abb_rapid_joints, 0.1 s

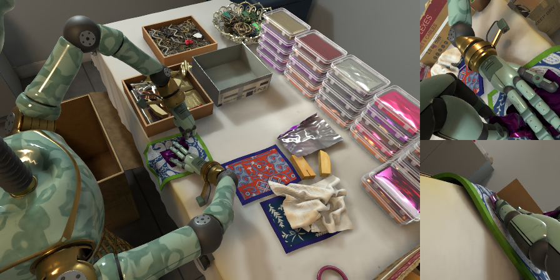R joints 82 5 58 54 1 -45 -109, 405 84 710, -3 39 -92, -22 90 38, 25, tips 47 87 62, 22 120 81, 3 129 86. L joints 137 16 5 98 40 -35 -117, 426 132 805, 9 2 -100, -27 96 -1, 0, tips 12 -30 106, 15 -41 105, 6 -37 56. Torso joints 546. Camera 192 -335 1476, 34 50 -79, 87 -50 6
T_ROB_R: MoveAbsJ [82.4,5.4,57.8,53.8,0.6,-45.5,-109.4], vmax, fine, tool0;
T_ROB_R: g_MoveTo 24.9;
T_ROB_R: Set_thumb [46.8,87.0,62.3];
T_ROB_R: Set_index [22.4,120.4,81.3];
T_ROB_R: Set_middle [3.4,128.8,85.7];
T_ROB_L: MoveAbsJ [136.8,15.6,5.4,98.1,39.7,-34.8,-116.8], vmax, fine, tool0;
T_ROB_L: g_MoveTo 0.0;
T_ROB_L: Set_thumb [12.3,-29.8,105.8];
T_ROB_L: Set_index [14.6,-40.5,104.7];
T_ROB_L: Set_middle [5.6,-36.9,55.7];
Set_torso [545.6];

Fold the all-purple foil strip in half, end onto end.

T_ROB_R: MoveAbsJ [82.5,5.1,57.5,53.7,0.3,-45.1,-109.2], vmax, fine, tool0;
T_ROB_R: g_MoveTo 22.7;
T_ROB_R: Set_thumb [45.9,87.5,62.4];
T_ROB_R: Set_index [22.5,117.4,85.0];
T_ROB_R: Set_middle [4.4,127.8,86.7];
T_ROB_L: MoveAbsJ [140.2,17.8,7.4,105.8,40.9,-27.2,-120.1], vmax, fine, tool0;
T_ROB_L: Set_thumb [13.5,-40.5,102.9];
T_ROB_L: Set_index [15.9,-32.5,101.6];
T_ROB_L: Set_middle [5.5,-36.9,55.6];
